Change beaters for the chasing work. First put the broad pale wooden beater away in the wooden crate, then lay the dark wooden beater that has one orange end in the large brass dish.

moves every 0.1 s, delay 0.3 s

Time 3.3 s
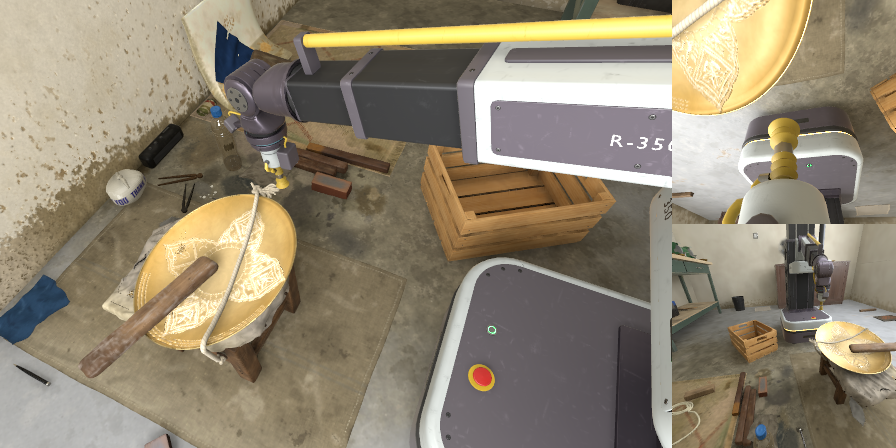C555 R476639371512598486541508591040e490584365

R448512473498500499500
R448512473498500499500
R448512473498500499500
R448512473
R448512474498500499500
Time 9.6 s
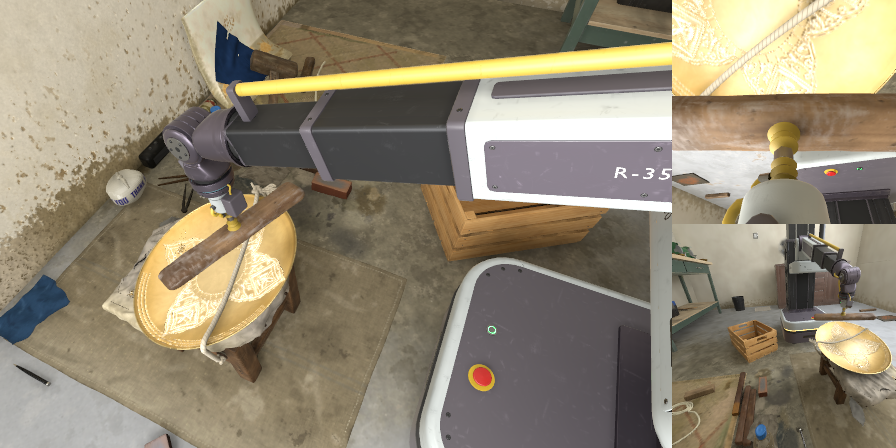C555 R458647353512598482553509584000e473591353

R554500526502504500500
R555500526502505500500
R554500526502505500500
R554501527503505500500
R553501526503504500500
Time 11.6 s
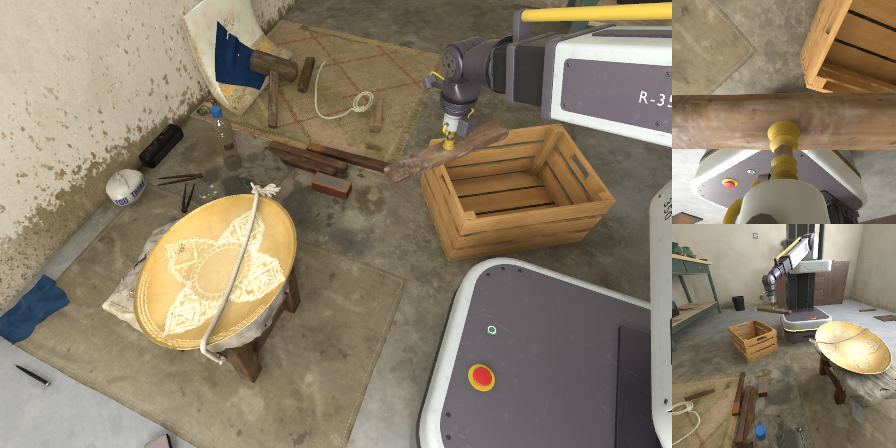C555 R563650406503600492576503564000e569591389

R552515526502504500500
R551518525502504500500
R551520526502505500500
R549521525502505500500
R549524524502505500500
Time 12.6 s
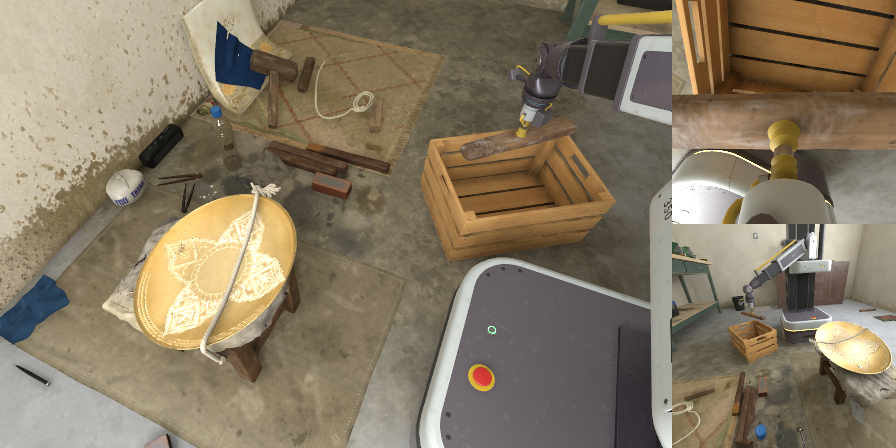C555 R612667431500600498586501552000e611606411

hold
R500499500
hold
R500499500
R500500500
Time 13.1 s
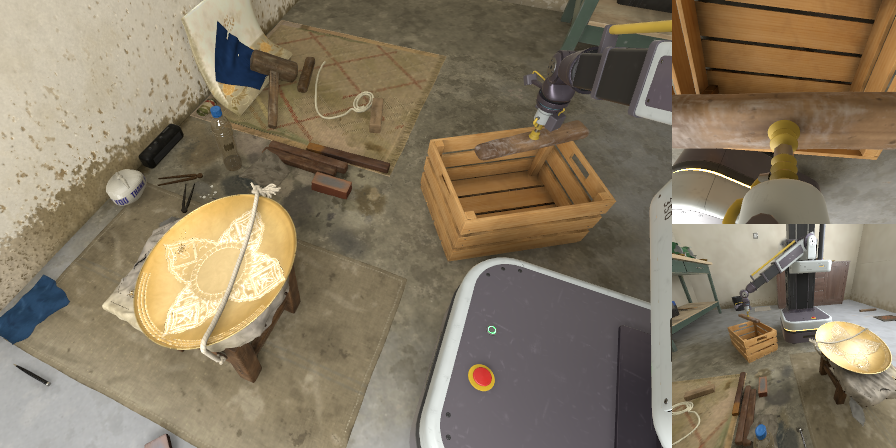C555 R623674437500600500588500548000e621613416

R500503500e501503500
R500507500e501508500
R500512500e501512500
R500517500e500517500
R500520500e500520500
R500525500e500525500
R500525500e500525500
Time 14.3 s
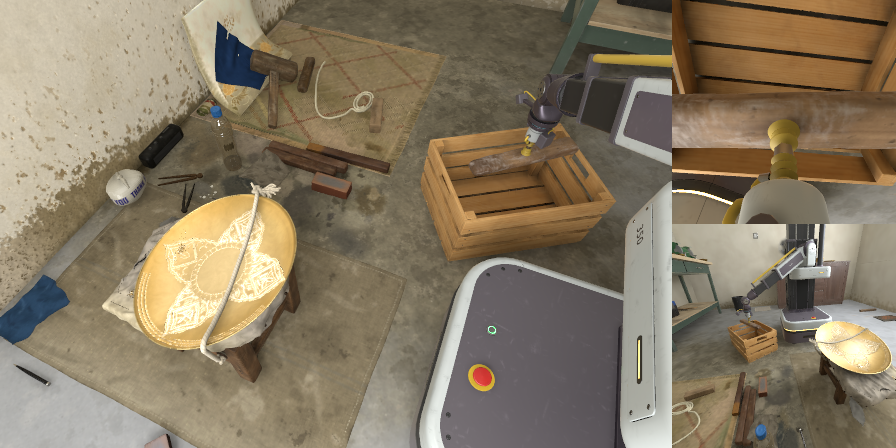C555 R623689437500600500588500548000e621627416

R500517500e500518500
R500519500e500520500
R500521500e500522500
R500523500e500524500
R500524500e500524500
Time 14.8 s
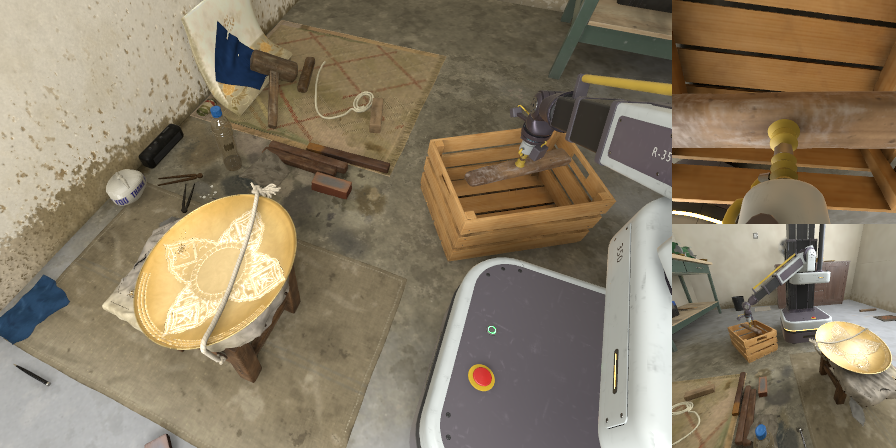C555 R623699437500600500588500548000e621638416

R500523500e500523500
R500520500e500520500
R500517500e500517500
R500516500e500517500
R500519500e500519500
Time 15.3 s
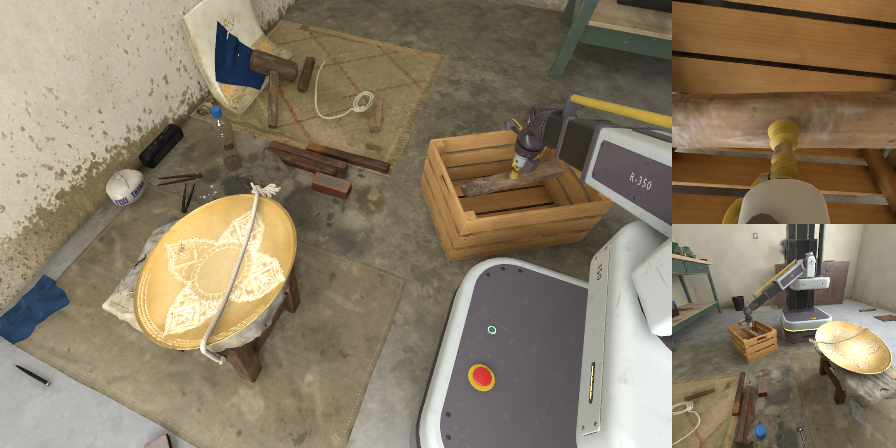C555 R623711437500600500588500548000e621650416

R500519500e500520500
R500519500e500520500
R500522500e500522500
R500522500e500522500
R500518500e500519500
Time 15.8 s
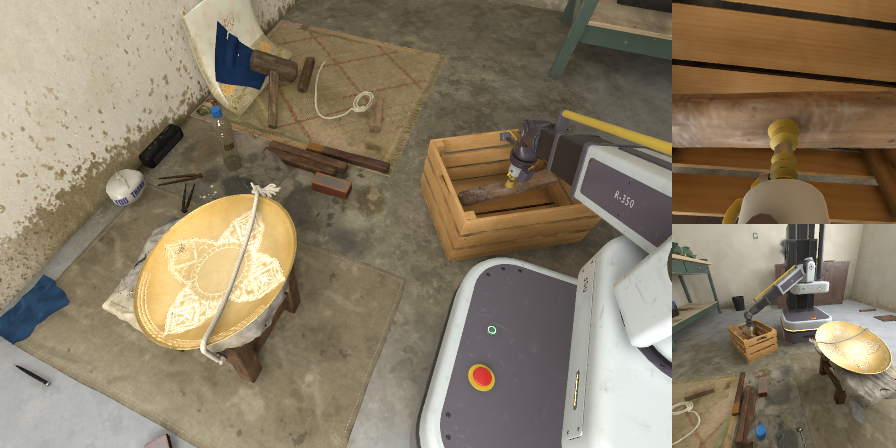C555 R623721437500600500588500548000e621659416

R500518500e500519500
R500522500e500522500
R500521500e500522500
R500522500e500522500
R500521500e500521500
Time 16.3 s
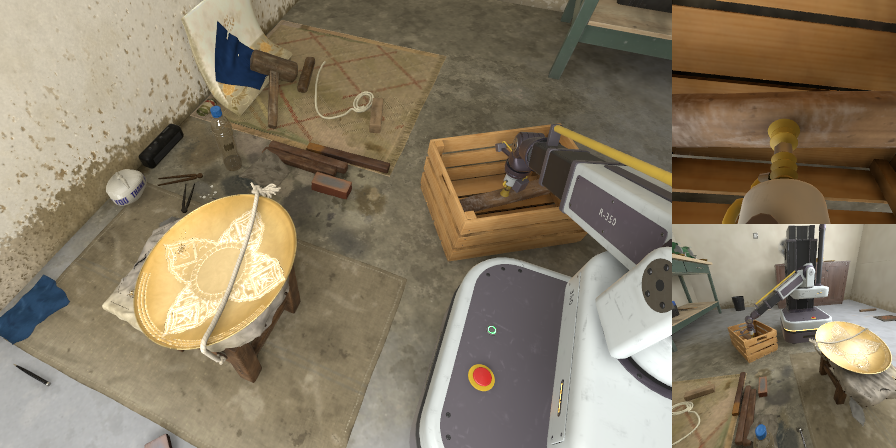C555 R623731437500600500588500548000e621669416

R500518500e500519500
R500516500e500517500
R500514500e500515500
R500510500
R500505500
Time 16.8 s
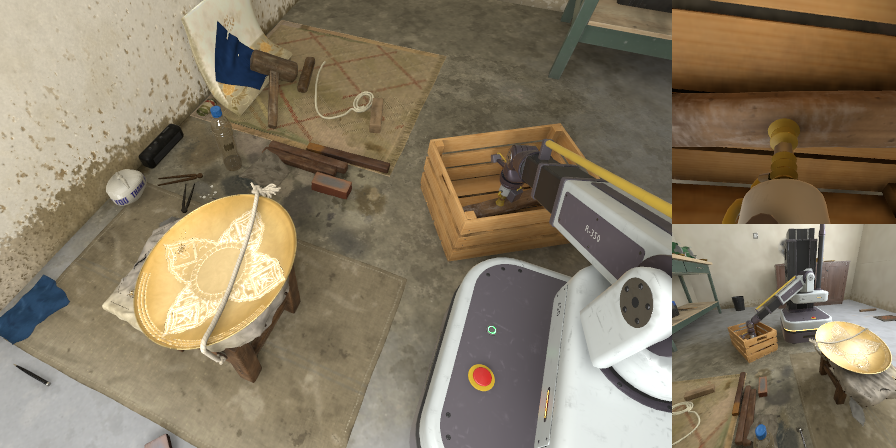C555 R623742437500600500588500548000e621680416

hold
hold
hold
R500505499500500500530
hold
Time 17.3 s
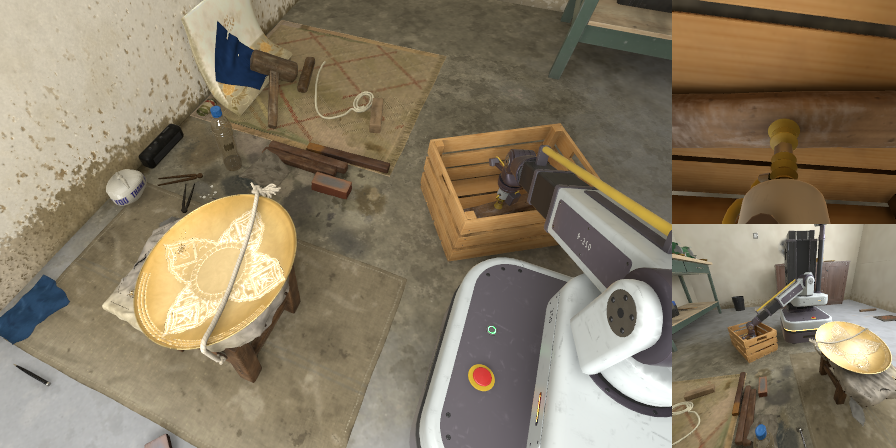C555 R623745437500600500588500548000e621684416

hold
hold
R500502500
hold
hold
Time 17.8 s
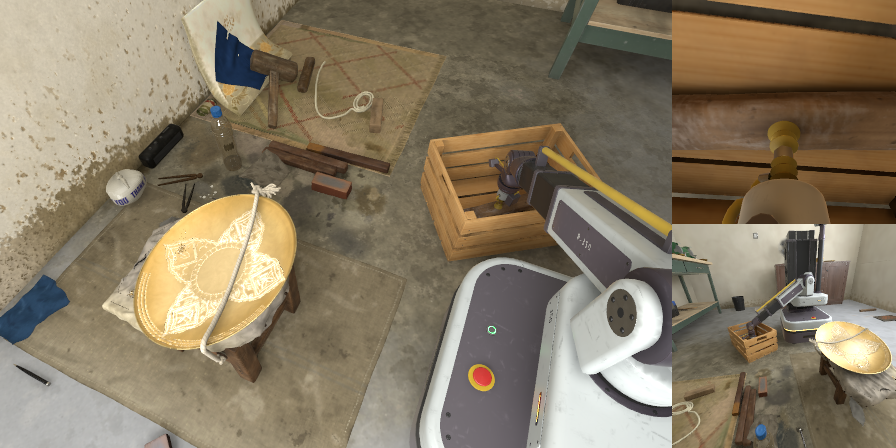C555 R623746437500600499588500548040e621684416

R500489500
R500475500
R500457500
R500446500
R500440500
R499438500
R497439501
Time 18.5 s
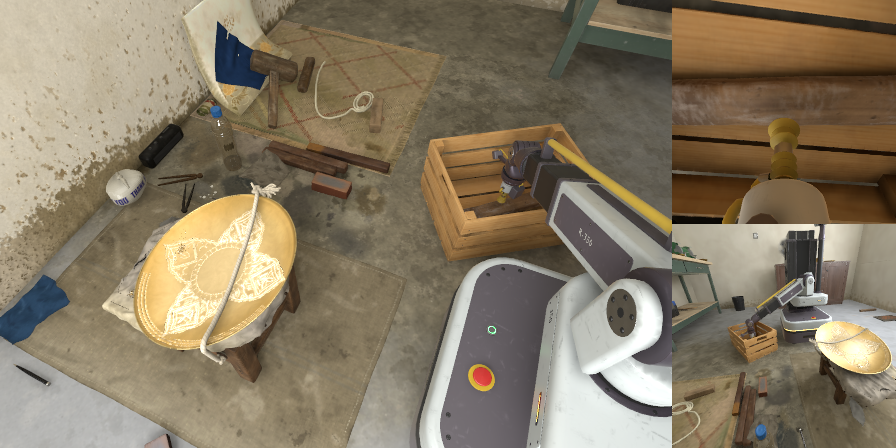C555 R623734437500600500588500548040e621677415

R493440503
R483444509500501500500
R472450515500502500500
R460463521500504500500
R453475524500507500500
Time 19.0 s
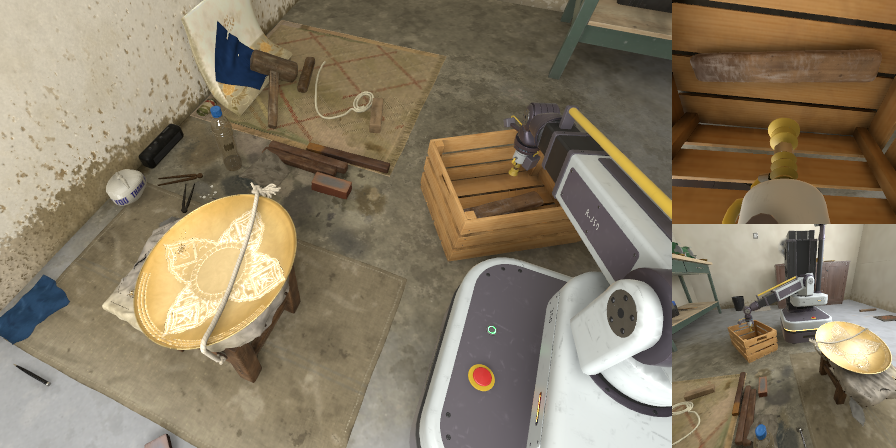C555 R621704438500600500588500548040e619651414

R448487527500509500500
R446495528500509501500
R445501529500509501500
R445504529501509500500
R445507528501509500500
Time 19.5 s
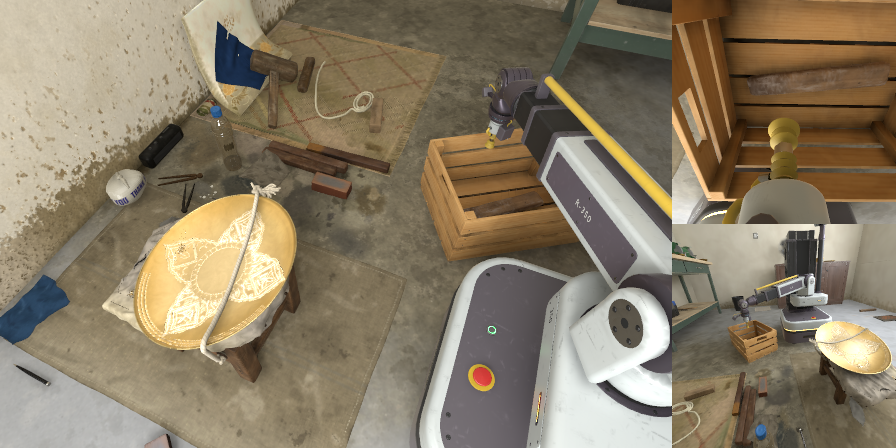C555 R603690447501600500591499541040e603637423

R445510528500508500500
R446514528500508501500
R447517527500509501500
R449519526500509501500
R449522527500509500500
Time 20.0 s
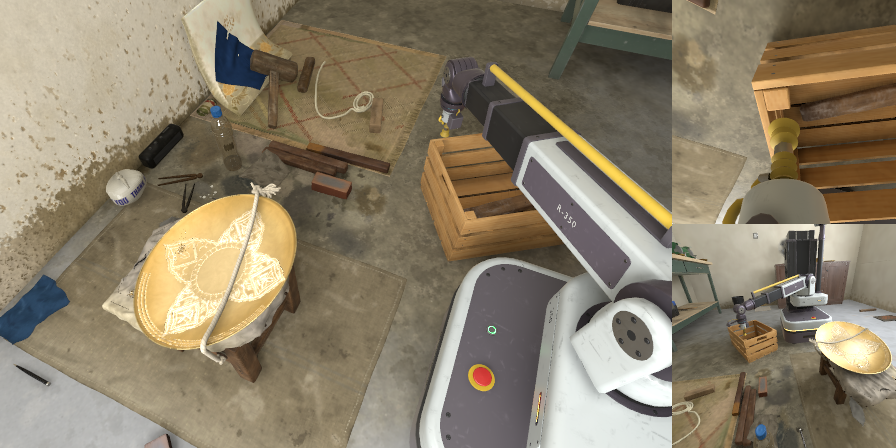C555 R572693462501600500597499525040e580639436

R450524527500509500500
R449525526500509500500
R449525526500509500500
R450525526500508500500
R450525526500508500500
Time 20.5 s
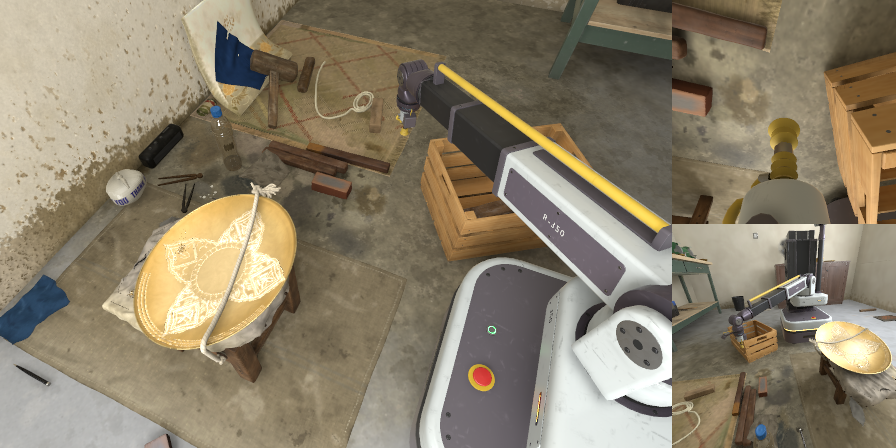C555 R547703474501600500600499510040e557648450

R451525525500509501500
R451525525500509501500
R453524524500508500500
R462519520500506500500
R473513514501505500500
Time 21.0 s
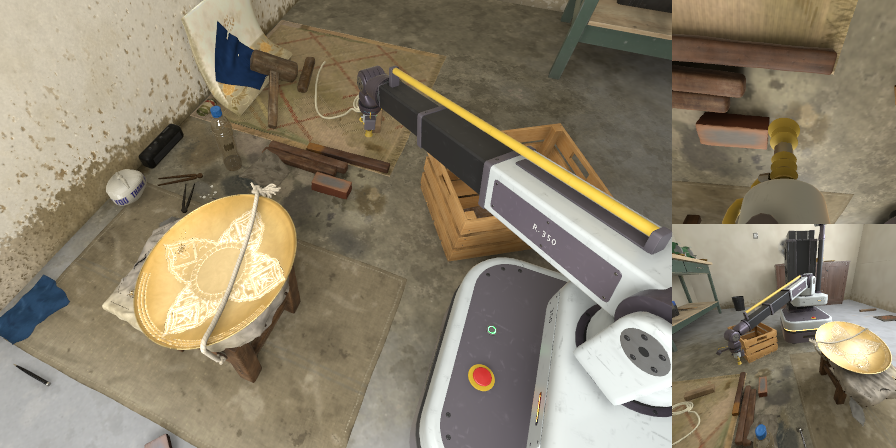C555 R522716487500600499600500495040e534660464

R486507508
hold
hold
hold
R501512501
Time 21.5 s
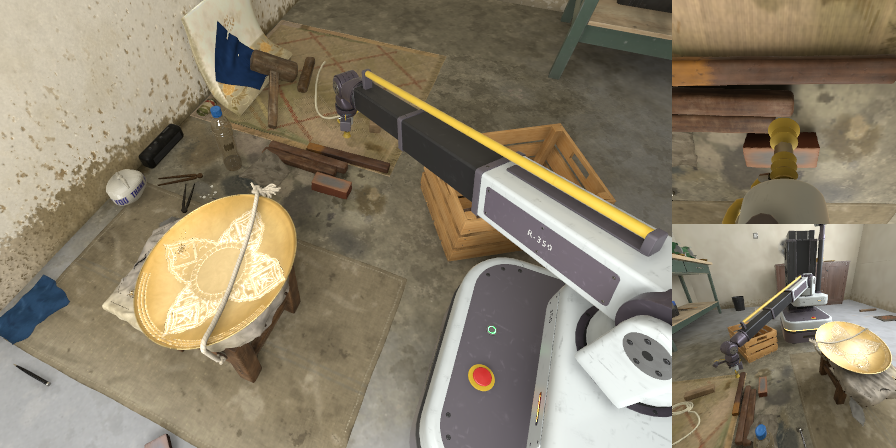C555 R508723494501600500599499486040e518668472

R501526504
R502543506
R502549507500499501500
R501545505
R500535503500500500460
R500525501
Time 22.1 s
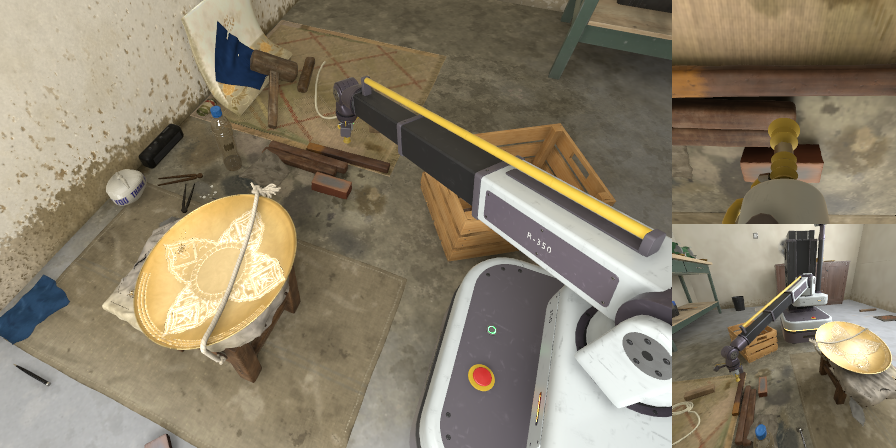C555 R508732495501600500599499487040e518676474

R501517500
R501508500
R500504500
hold
hold
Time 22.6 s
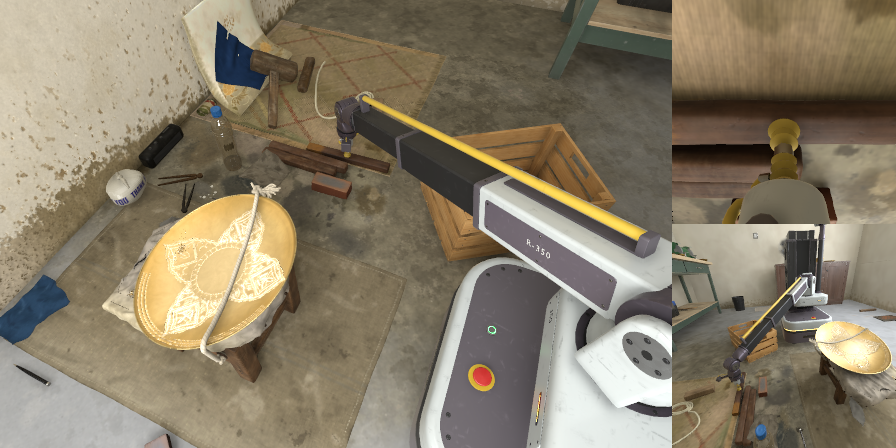C555 R508748496500600500599500487000e518691476

hold
hold
hold
R501496500
R501489500
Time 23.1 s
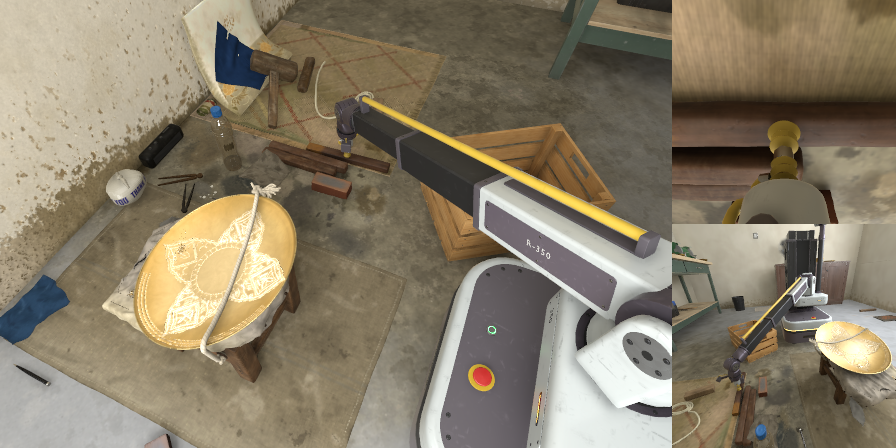C555 R508749497500600500599500487000e518691476

R500480500
R500472500
R500465500
R500463500
R500469500
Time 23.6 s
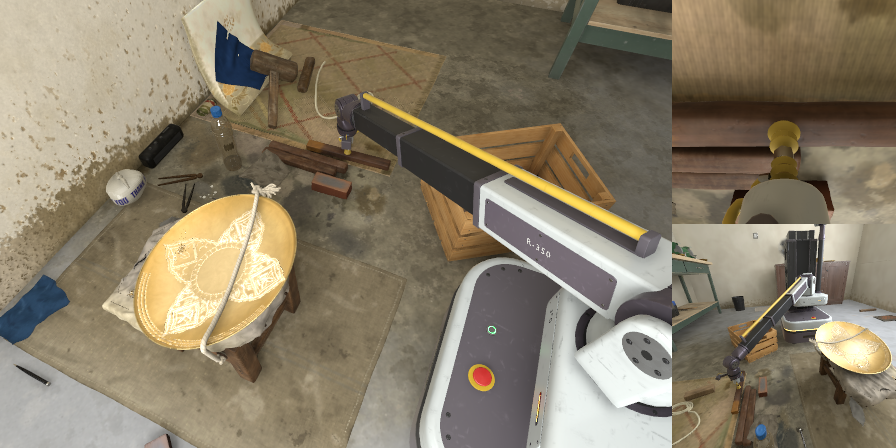C555 R508745497500600500599500487000e519688476

R500478500
R500488500
hold
hold
hold
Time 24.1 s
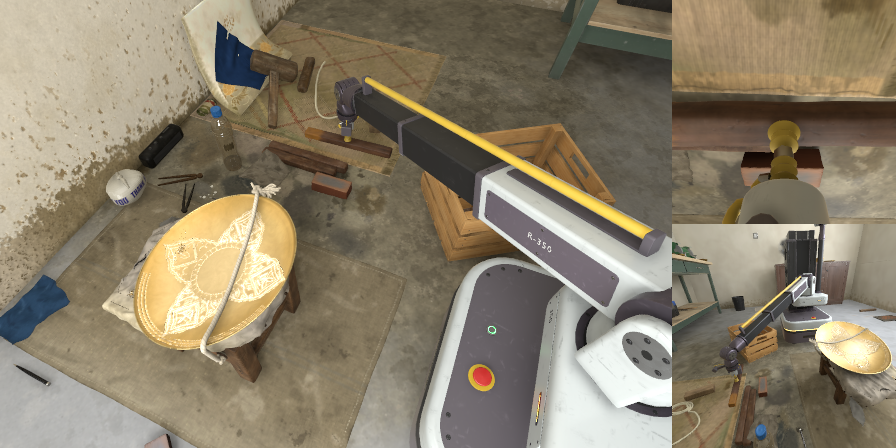C555 R508730496500600500599500487000e519675475

R496490493500497500500
R492480485499493500500
R486468476498489499500
R483462471498487499500
R480457468498485499500
R480455467498485499500
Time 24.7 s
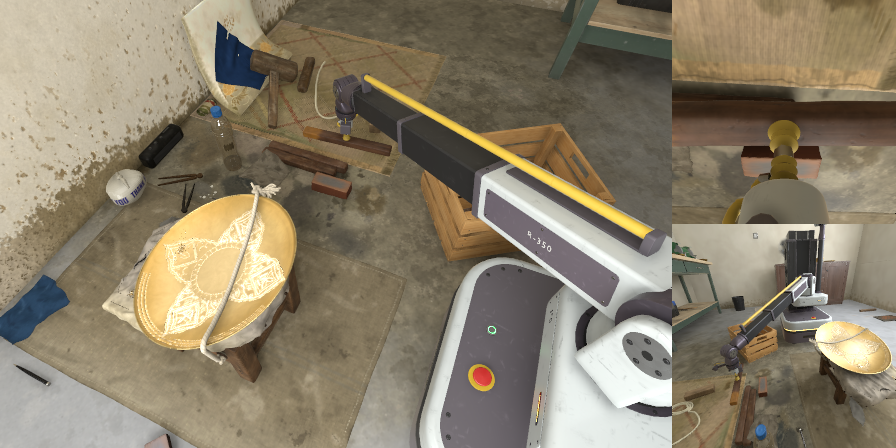C555 R507726494500600500600500491000e518670473

R480456466497485499500
R480455466497485499500
R480455466497484499500
R480455467498484499500
R480455467498485499500
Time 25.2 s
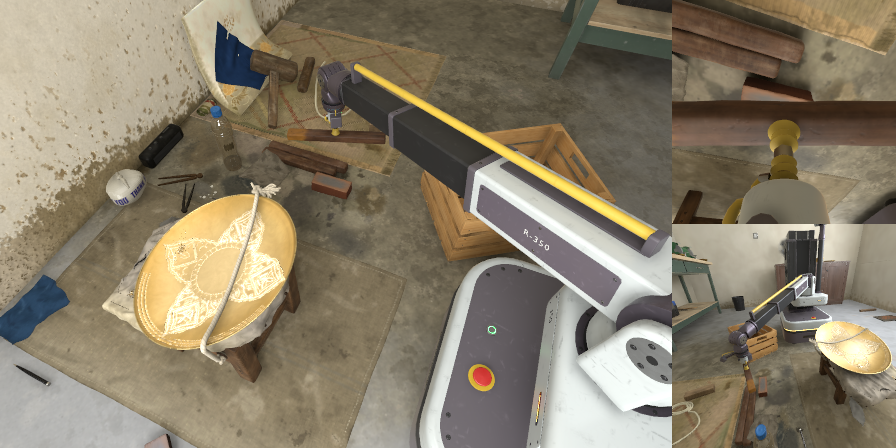C555 R498706479503600496599498515000e509652459

R480455467498485499500
R479455466498485499500
R479456465497484499500
R478458464497485499500
R477460463497485499500
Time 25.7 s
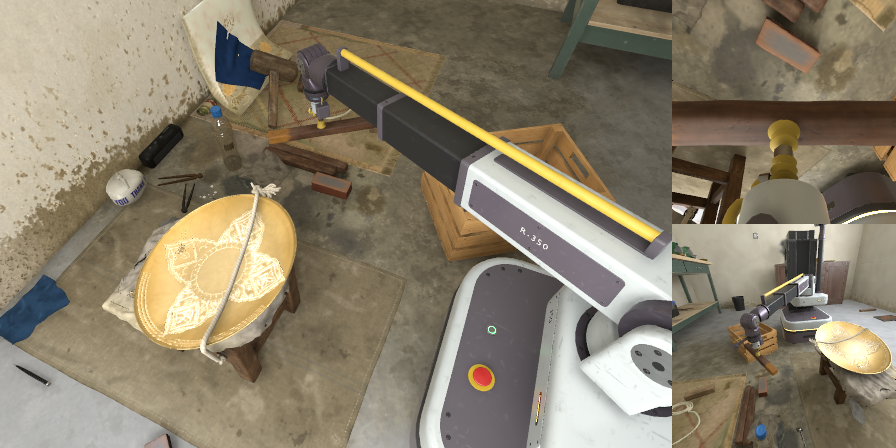C555 R490686464506600494592497538000e500633445

R476465460498485499500
R475467457498484499500
R474473456498484499500
R473476455497485499500
R471481452497485500500
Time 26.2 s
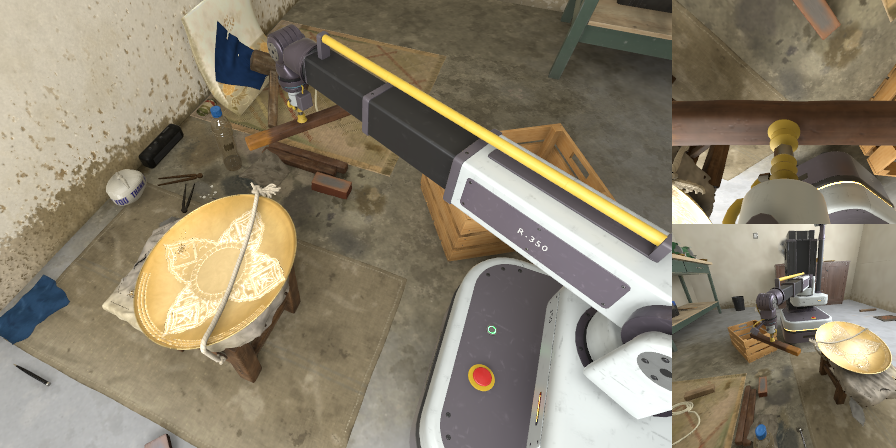C555 R478664444510599492577498563000e490615429

R470484451497485500500
R470489450498484499500
R470493450498485499500
R470496449498485499500
R470498450497485499500
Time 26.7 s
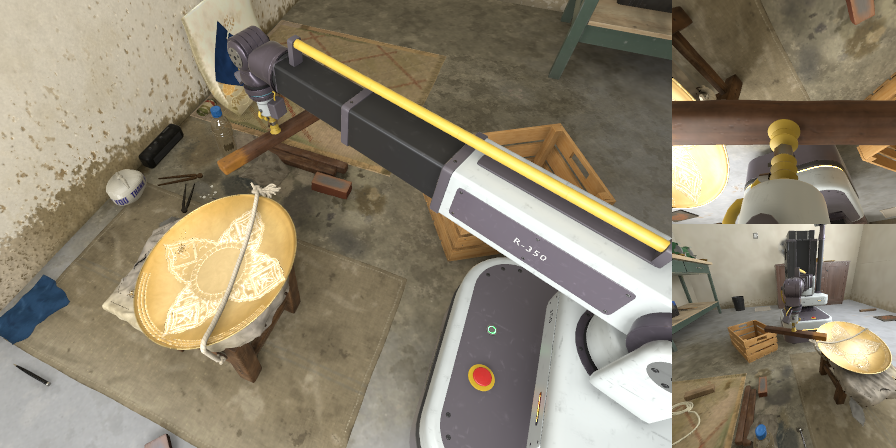C555 R465653420513599491558500581000e477606408

R470500450497484499500
R470501450497485499500
R470502450498485499500
R469503449498485499500
R470505450498484499500
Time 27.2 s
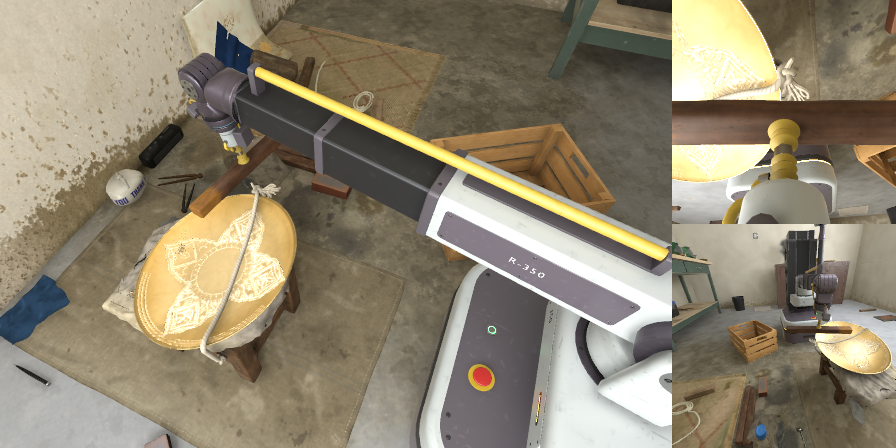C555 R450652395518598491534502594000e463605386

R470507450497484499500
R471510452497485499500
R473512455497486500500
R479513465498489500500
R485511476499492500500
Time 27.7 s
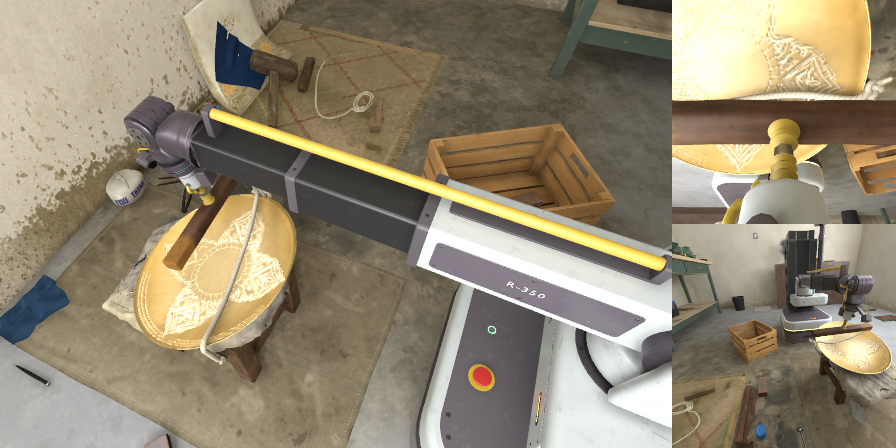C555 R436654370522597493509505600000e448607364

R492507488
hold
R500499500500500500500
R500499500
hold
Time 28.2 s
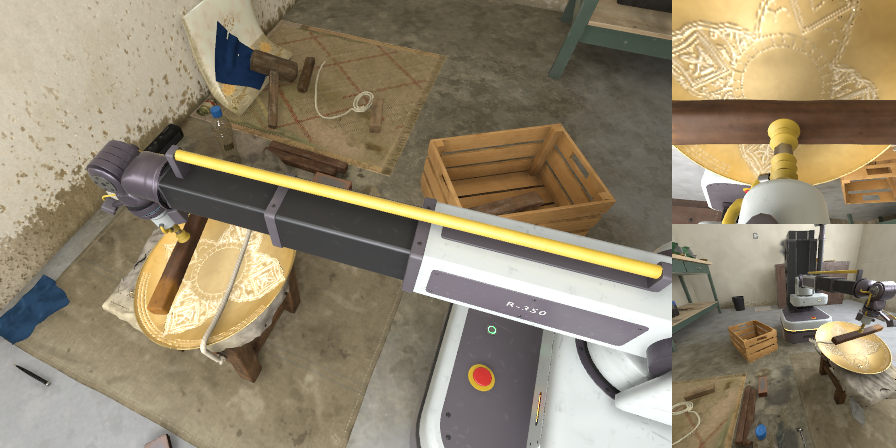C555 R427660355524597494491508599000e439612350

R501505499
R504514499
R506525499
R508533499
R508533498
R507526498
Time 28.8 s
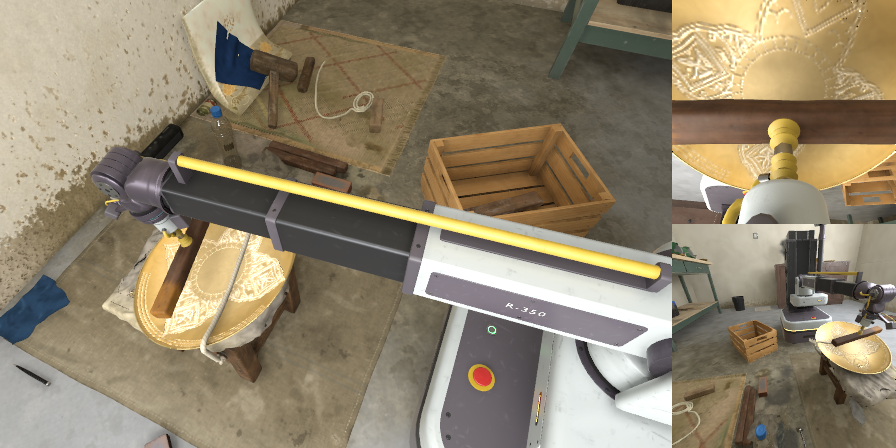C555 R428663354524597494491508599000e440615349

R505518499
R503514499
R502510500
hold
R501503500
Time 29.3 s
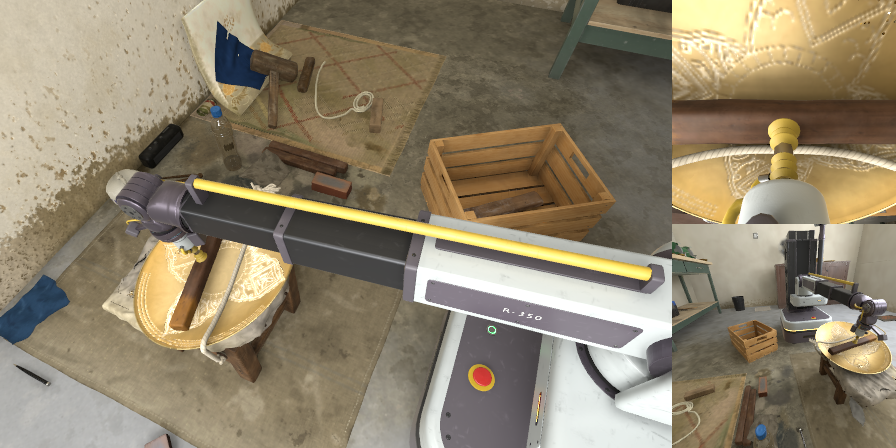C555 R431677354523597494491508599000e443627349

hold
hold
R501503500499500500530
hold
hold
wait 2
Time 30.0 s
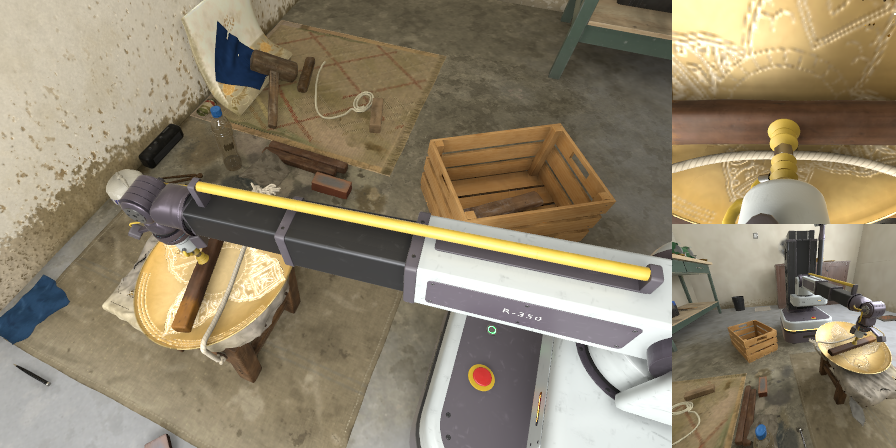C555 R431678354523597494492508599000e443629349

hold
R499495500
R497485501
R493472502
R490459503
R488452503
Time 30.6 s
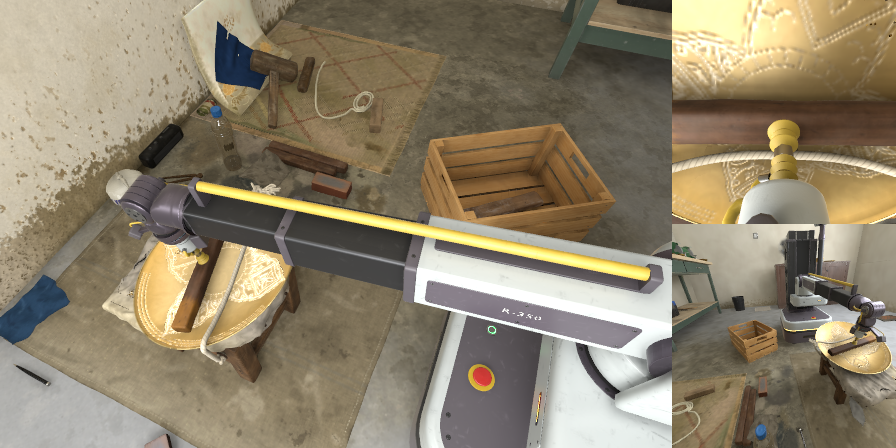C555 R431677354523597494491508599040e444629349

R488450503
R489456503
R492466502
R495479501
hold
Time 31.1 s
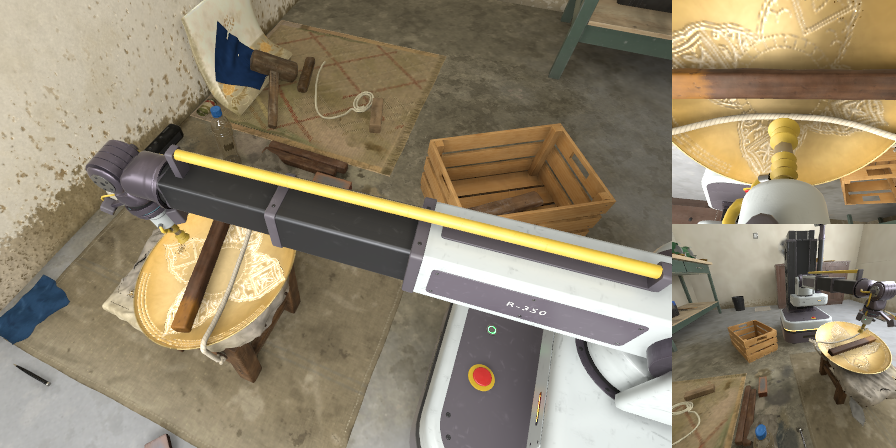C555 R426657355523597494491508599040e439612350

hold
hold
hold
hold
hold
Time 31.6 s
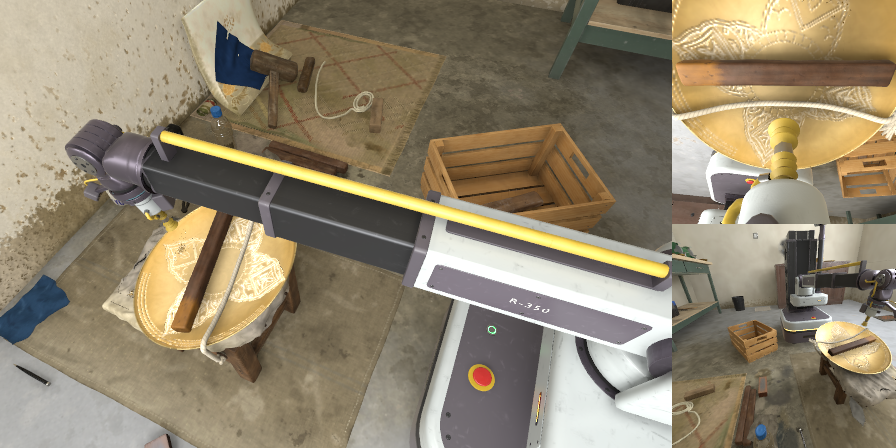C555 R424650355523597494491508599040e437604350

hold
hold
hold
hold
hold
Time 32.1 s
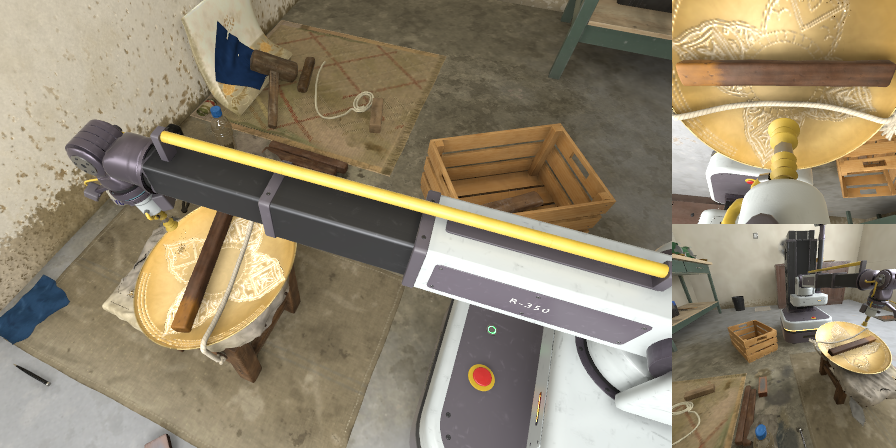C555 R424650355523597494491508599040e437604350

done
